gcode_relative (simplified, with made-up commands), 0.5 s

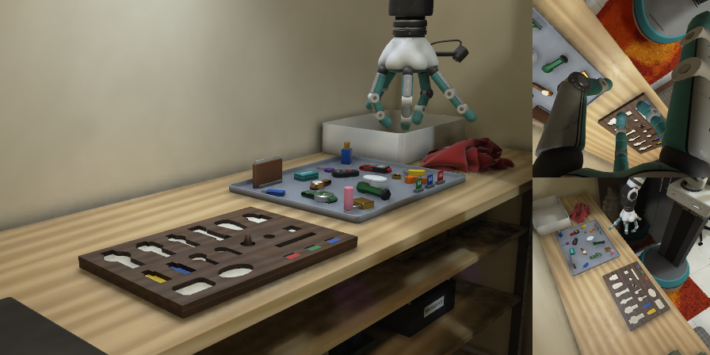R 524 -93 992, 0 0 -100, 26 97 0, 52, tips 0 -35 146, 111 -37 130, 20 27 146, -20 27 146, -112 -37 130. Base. Camera 100 1051 1179, 52 -82 -24, -84 -54 -1

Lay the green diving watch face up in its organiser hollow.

G91 G1 X-0.8 Y0.3 Z0.4 A-0.1 B-0.1 C0.0 S52.5
M100 (base) 50.5 -21.2 0.0
